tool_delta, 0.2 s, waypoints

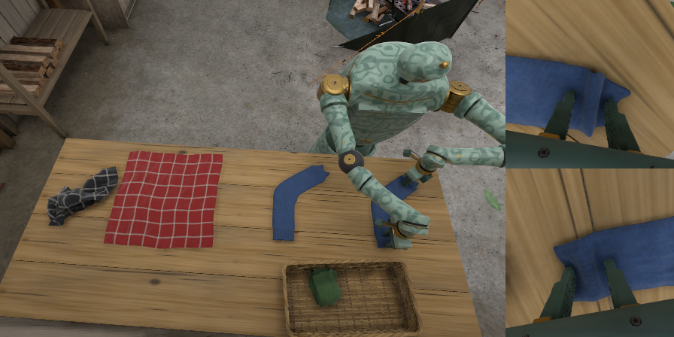R 537 1105 288, 0 100 0, 6 0 100, 36. L 683 1106 538, 0 100 -1, 88 0 47, 35. Base. Camera 1900, 1 88 48, 100 -1 0

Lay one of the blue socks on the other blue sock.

R500505503500500500494 L500496503500500500495 B500500500
